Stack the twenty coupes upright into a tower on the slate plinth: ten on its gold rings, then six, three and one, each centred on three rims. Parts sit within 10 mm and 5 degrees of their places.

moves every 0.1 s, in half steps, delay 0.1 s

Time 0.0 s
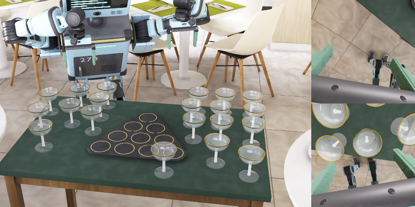C528 R416686684500600500403500477110e344652701 L529676712500600499403500477110e554656776

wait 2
R500502500 L500502500
Re498496500 Le502494502
hold
Re498488502 Le501488504
Re496486501 Le503486507
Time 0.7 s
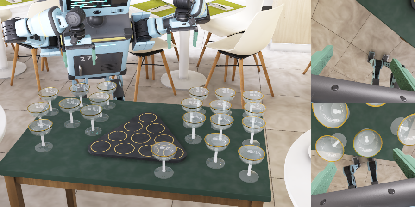C528 R416686684500600500403500477110e344651701 L529676712500600499403500477110e554655777

R500500498e496484501 L500500498e503482507
Re496486501 Le503482507
Re495482503 Le503480509
Re495480503 L500502500e503478509
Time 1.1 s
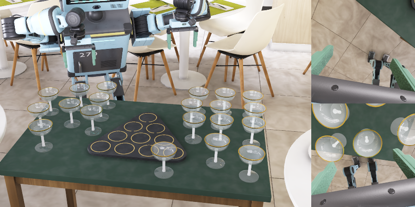C528 R416686683500600500403500477110e343648701 L529677712500600500403500477110e555651778

Re496480501 Le503478509
Re498480502 Le503476509
Re498480502 Le503478507
Re498480502 Le503478507
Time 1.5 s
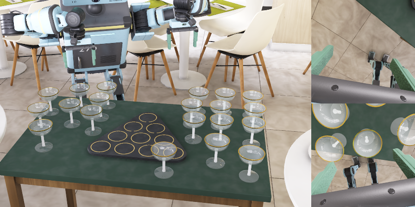C528 R416686684500600500403500477110e342643702 L529677712500600500403500477110e555646780

Re498480502 Le503476507
Re498480502 Le503476507
Re498478502 Le503476507
Re500478502 Le501474504
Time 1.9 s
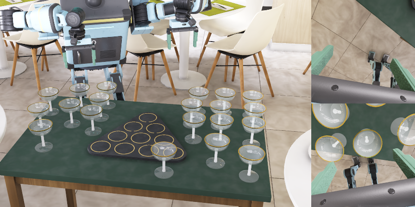C528 R416686684500600500403500477110e342639702 L529677712500600499403500477110e556641781

Re500480500 L500500498e501476504
Re500480500 Le501474504
Re500478502 Le501472504
Re500478502 Le501474504
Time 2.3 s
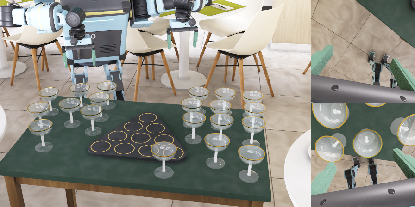C528 R416686684500600501403500477110e341633702 L529677712500600500403500477110e556634783

Re500478500 Le501476504
Re502476502 Le501472504
R502500498e502476502 Le499470504
Re502480500 L502500500e500474502
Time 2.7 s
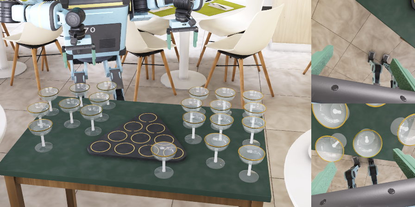C528 R416686684500600501403500477110e342628703 L529677712500600499403499477110e556628784

Re502478502 Le500472502
Re502476502 L500498498e500470502
Re502480502 Le498476500
R500498500e502486502 Le498482500
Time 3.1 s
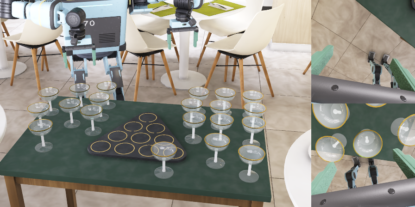C528 R416686684500600501403500477110e342624703 L529677712500600500403499478110e556623784

Re500490502 Le500488502
L500496500
Re500492502 Le500490502
R498498500 L500498500
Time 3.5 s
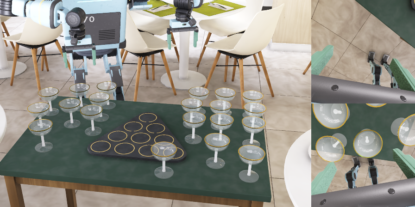C528 R416686684500600501403501477110e342622704 L529677712500600499403499478110e556620784

hold
hold
hold
hold
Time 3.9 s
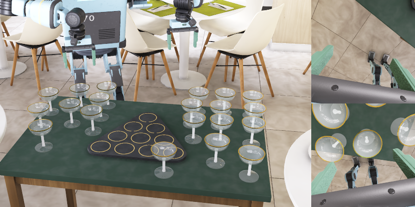C528 R416686684500600501403500477110e342621704 L529677712500600500403500478110e556619784

hold
hold
B501502499
B503506497
B506509494
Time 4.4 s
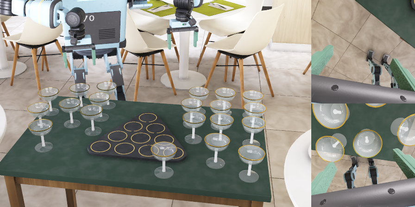C528 R416686684501600501403501477110e342621704 L529676711500600499403500478110e556619784

B508513492
R502500498 B509516490
B511519489
B513522487
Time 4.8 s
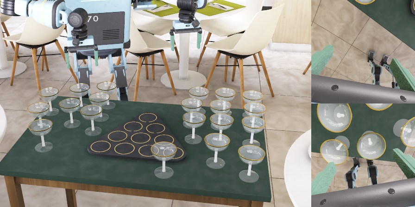C528 R419686681500600501402501480110e346621704 L533676706500600499402500480110e561619779

B514525485
B516527483
B517529482
B518531481
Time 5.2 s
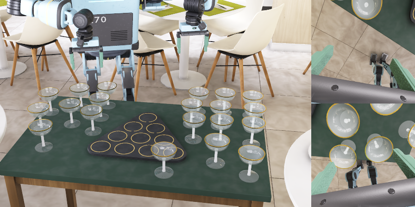C528 R426686677501600500401501485110e353621703 L541676697500600499401500485110e571619768

B520533480
B521535479
B521536478
B522537478
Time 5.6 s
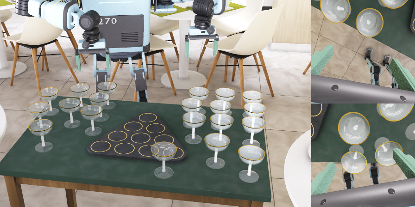C528 R433686671501600500400501491110e362621702 L549676683500600500400500491110e584619753

B523538477
L500500500 B523538477
B522538477
B522537477
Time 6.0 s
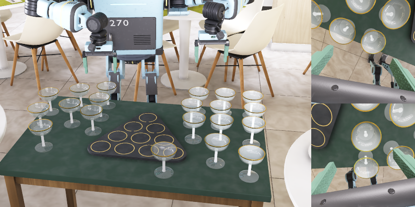C528 R442686664501600500400501498110e373621700 L558676668499600500400499498110e598619735

B522537477
B522536478
B521535479
B520533480
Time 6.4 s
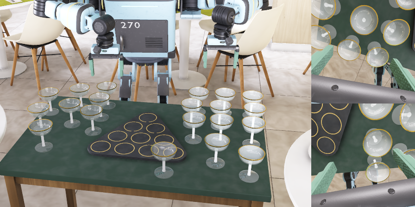C528 R449686657501600500400501505110e383621697 L566676652499600500400499505110e610619717

B518531481
B517530482
B516528483
B515525485
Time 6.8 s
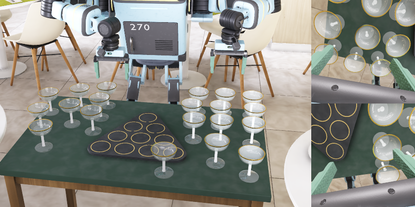C528 R455686650501600500401501511110e391621694 L571676639499600500401500511110e619619700

B513521487
B511518489
B509516490
B507513492
